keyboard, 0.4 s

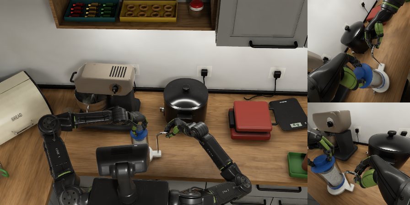R 5 1463 1126, -64 77 -4, -6 -1 100, 10, tips 15 34 125, 23 59 125, 7 59 125, -10 40 67, -21 39 60. L -132 1420 1116, -1 100 0, -62 -1 -79, 38, tips 17 -19 124, 24 -70 125, 7 -74 125, -10 -42 56, -22 -42 51. Camera 1637, -3 74 67, 100 4 0

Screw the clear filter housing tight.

R> x1 L> w1 e33 x15
